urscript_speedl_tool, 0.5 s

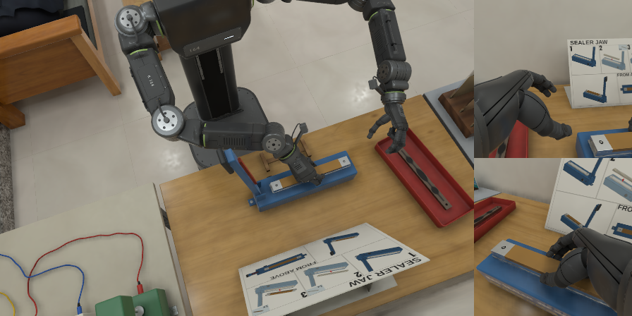R 167 981 380, 52 83 21, 35 2 -94, 26, tips 11 19 105, 19 57 106, 5 57 106, -8 36 47, -19 35 42. L 339 896 429, -47 69 -54, -53 26 80, 60, tips 13 -3 104, 20 -75 105, 5 -76 105, -8 -34 55, -18 -33 50. Base. Camera 1068, -8 91 40, 100 8 0

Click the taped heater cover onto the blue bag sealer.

speedl(in_tool([0.008, -0.001, -0.014, 0.00, 0.00, 0.00]), a=5) # right
rq_move(114) # right
set_thumb([0.000, -0.023, -0.002]) # right
set_index([0.000, 0.024, 0.001]) # right
set_middle([0.000, 0.025, 0.001]) # right
set_ring([0.000, -0.003, 0.007]) # right
set_little([0.000, -0.003, 0.005]) # right
speedl(in_tool([0.001, 0.001, -0.001, 0.00, 0.00, 0.00]), a=5) # left
rq_move(66) # left
set_thumb([0.000, 0.000, 0.000]) # left
set_index([0.000, 0.000, 0.000]) # left
set_middle([0.000, 0.000, 0.000]) # left
set_ring([0.000, 0.000, 0.000]) # left
set_little([0.000, 0.000, 0.000]) # left
set_base([0.000, 0.000, 0.000])
